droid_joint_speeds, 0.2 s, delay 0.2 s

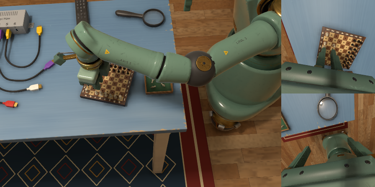R joints 141 4 -89 104 -94 104 -113, 409 54 914, 0 0 -100, 0 -100 0, 110. L joints 112 34 -71 53 127 -132 50, 705 336 846, 0 0 -100, -28 -96 0, 16. Torso joints 104. Camera 583 780 1600, -1 -47 -88, -100 6 -2

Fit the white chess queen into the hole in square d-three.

[0.00, 0.00, 0.00, 0.00, 0.00, 0.00, 0.00, 0.00, 0.00, 0.02, 0.00, 0.02, 0.01, 0.00, 0.00, 0.86, 0.000]
